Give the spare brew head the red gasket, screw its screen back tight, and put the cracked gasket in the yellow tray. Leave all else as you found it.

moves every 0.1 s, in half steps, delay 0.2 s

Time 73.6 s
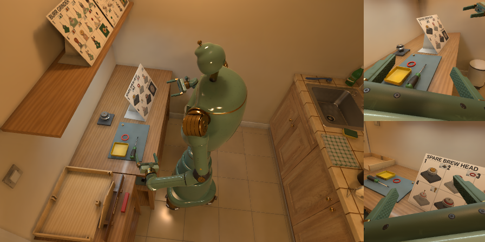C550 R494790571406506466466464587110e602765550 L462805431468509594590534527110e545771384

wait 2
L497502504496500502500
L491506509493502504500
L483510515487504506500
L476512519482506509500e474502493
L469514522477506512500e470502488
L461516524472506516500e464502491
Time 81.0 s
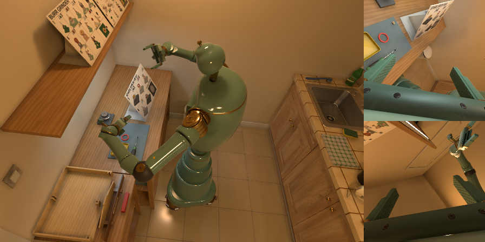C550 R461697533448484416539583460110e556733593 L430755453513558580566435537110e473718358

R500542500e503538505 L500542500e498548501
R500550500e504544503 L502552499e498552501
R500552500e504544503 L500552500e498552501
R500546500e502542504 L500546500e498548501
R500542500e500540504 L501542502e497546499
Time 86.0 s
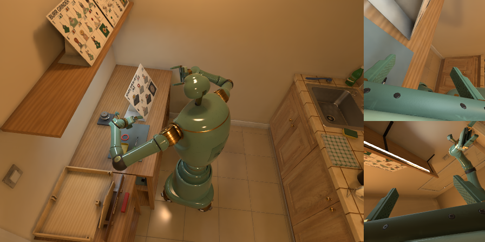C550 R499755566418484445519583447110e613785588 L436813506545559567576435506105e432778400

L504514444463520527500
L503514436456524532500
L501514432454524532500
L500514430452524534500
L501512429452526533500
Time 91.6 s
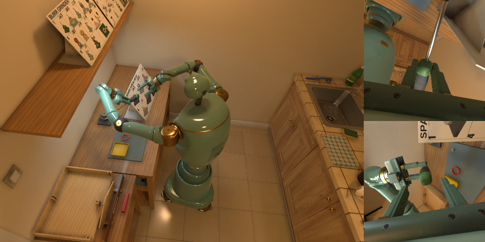C550 R446768533423560480558580515065e545744588 L425786527573566519474500597027e425766459

hold
R503498500 L503500500
hold
L503498500
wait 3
B500500504
B500500510
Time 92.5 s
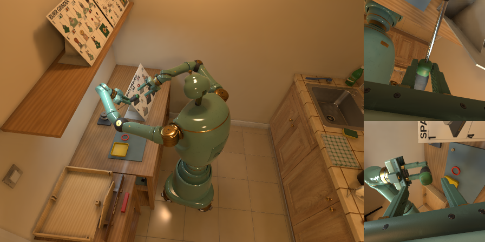C550 R446768533423560480558580515065e546744588 L425786527573566519474500597027e425767459

B500500518
B500500525
B500500532
B500500539
B500501545
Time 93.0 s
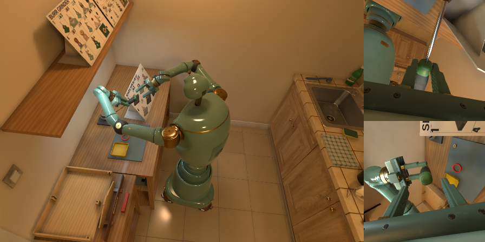C550 R443768527424560476557580518065e540744588 L422786521572566523470500595027e426767452

B500501551
B499500557
B499500562
B500501567
B500501572
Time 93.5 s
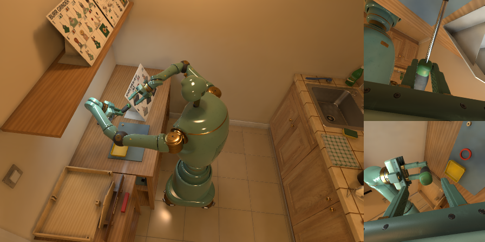C550 R434768507429560463553580528065e519744583 L414786497567566535454500589027e430767430

B500500576
R503498498 B500500579
B500501581
B499501584
B499500586
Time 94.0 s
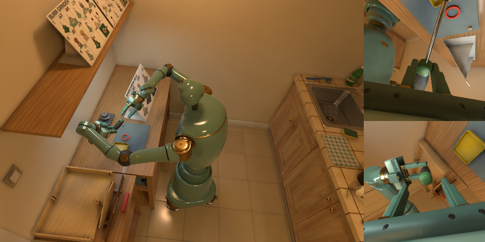C550 R427768473441560446544580541065e488743569 L411786458555566551432500573027e443767398

B500500587
B500501587
B500501587
B499501587
B499500586
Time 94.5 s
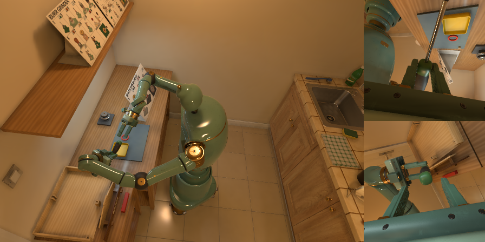C550 R430768432461560430529580552065e459743542 L420786414537566566413500549027e469767366

B500500584
B500500581
B500501578
B500501575
B500501571
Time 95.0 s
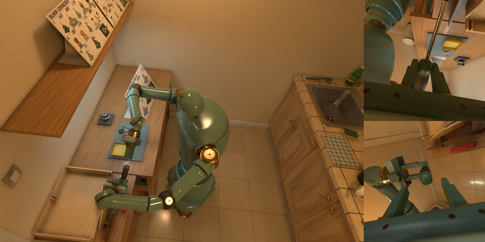C550 R446768395484560422512580559065e440743509 L442786374515566574402500520027e503767344

B499500566
B499500561
B500500556
B500501550
B500501544
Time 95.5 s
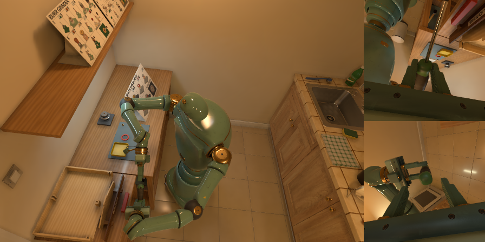C550 R467768369504560420497580560065e433743478 L468786348496566575400500494027e535767334

B500500537
B500500531
B500500524
B500500517
B500500510
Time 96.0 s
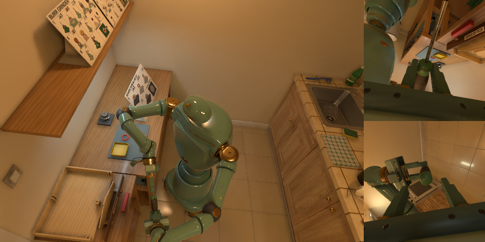C550 R483768357516560422488580559065e432743459 L487786335484566574402500479027e556767332

hold
hold
hold
hold
R504504495
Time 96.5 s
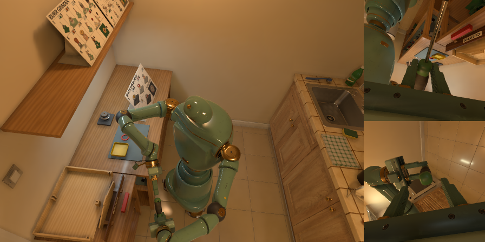C550 R486768354519560422486580558065e432743454 L491786333482566573403500476027e560767332

R504512488
R508524476
R510532467
R513534464
R510530465
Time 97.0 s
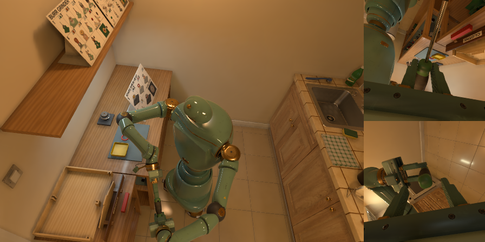C550 R488772349519560422486580558065e434746450 L491786333482566573403500476027e560767332

R507524468
R507522472
R506516479
R504510488
hold
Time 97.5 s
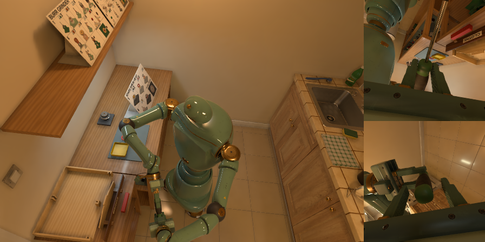C550 R490779342519560422486580558065e437750444 L491786333482566573403500476027e560767332

R502500501500500500460
R502498501500500500460
R500498500500500500460
R500498500499500502467
hold
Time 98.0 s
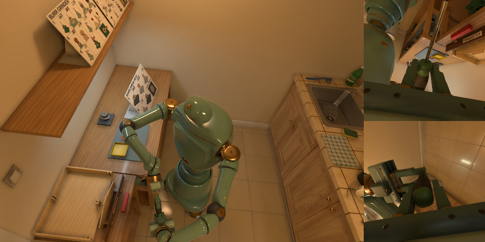C550 R490780340519560422486580558029e438751443 L491786333482566573403500476027e560767332

hold
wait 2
L502498501500500500540
L502498501500500500540
L502500501500500500540
L500500503500500500520
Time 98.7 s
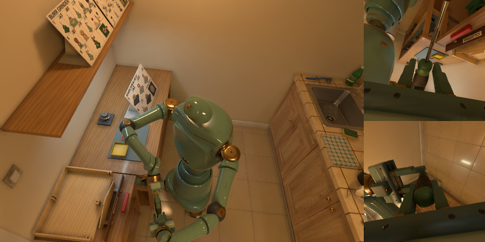C550 R490780340519560422485580558029e438751443 L491786333481566573403500475050e560767332

hold
hold
L502498501
L502494497
R499498504501502498500 L503488490
R490498515504504498500 L506478479499502502500
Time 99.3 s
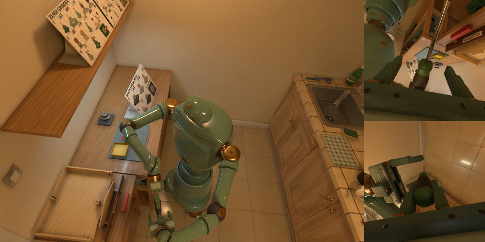C550 R490780340519560422485580558029e438751443 L491786333481566573403500475085e560767332

R479496534510506497500 L510466475496504502500
R458496564518512494500e470474548 L510448480484512508500
R441496588526516490500e462472564 L510428487469522517500
R429496604530520488500e460474578 L511408496456536527500
R427498610534520486500e462476584 L510396503447544532500
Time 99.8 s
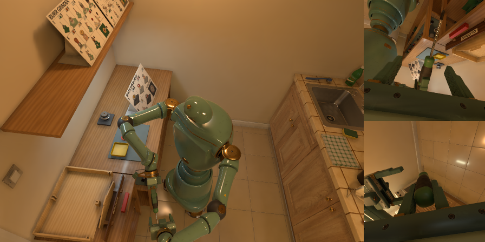C550 R483779350516566427492575566029e435749448 L493777328483570569402494482085e559758332

R425496612534520486500e469476585 L509388507443548534500
R425496612534522486500e474478589 L509386507440548534500
R425496612533522487500 L508382506440546534500
R427496613533522487500 L506382505442546536500
R425496612534522486500 L505382507442548536500
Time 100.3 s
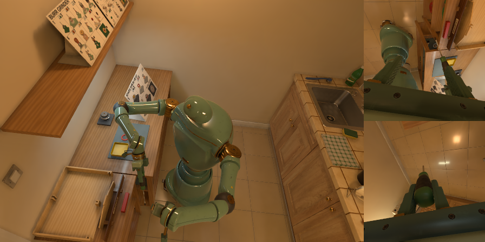C550 R464779378513583446515552584029e426743470 L496749328480592534411468532085e564737333

R425496609534526486500 L505380507442548536500
R418500601531536483500 L502378507442548536500
R409504594526550483500 L501378508442546536500
R399510586525564481500 L500380510443544534500e519466518
R396512581522572482500 L503390510448542531500e515474514
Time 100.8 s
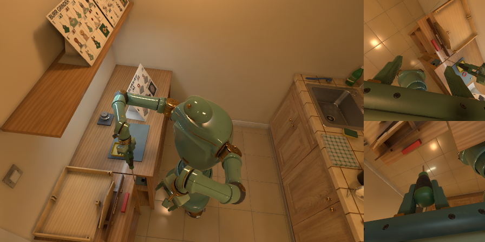C550 R443778406514593467544524587029e423740492 L497718330456590498446476581085e571720338

R394514577522576482500 L501418508462532523500
R394514577522578482500 L501446506476520514500
R394514577520578480500e508504535 L500474503489508507500
R394514577519578482500e508500529 L500492500498502503500
R394514577519578482500e503500515
